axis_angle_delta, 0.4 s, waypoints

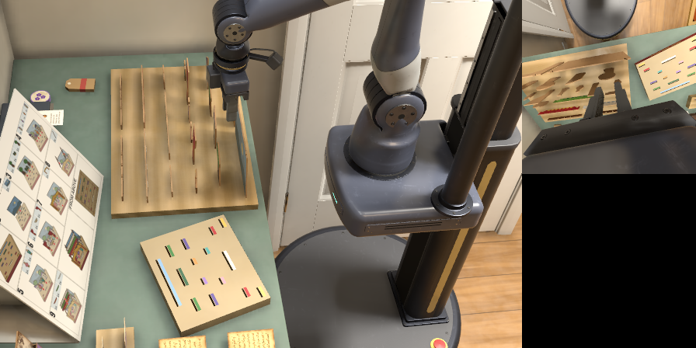R 405 -5 236, 0 0 -100, -12 99 0, 23. Base. Camera 561 1105 1283, -14 -66 -74, -99 14 6

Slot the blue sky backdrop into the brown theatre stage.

position: -0.9 -1.4 -0.1; rotation: 0.00 0.00 1.00 25.0
base: 0.0 0.0 0.0
